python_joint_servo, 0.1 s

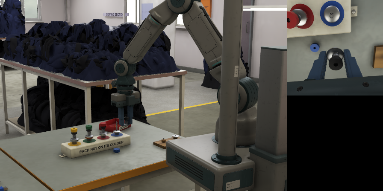R joints -26 29 6 113 -5 38 25, 455 237 932, 0 -1 -100, 18 -98 1, 30. Torso joints 545. Base. Camera -987 896 1373, 87 -45 -21, -46 -89 0
arm.servo_j([-0.459, 0.510, 0.104, 1.976, -0.090, 0.666, 0.438])
arm.gripper.move(0.030)
torso.move(0.545)
base.move(0.000, 0.000, 0.000)

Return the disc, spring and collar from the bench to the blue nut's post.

arm.servo_j([-0.425, 0.544, 0.124, 1.871, -0.102, 0.740, 0.425])
arm.gripper.move(0.021)
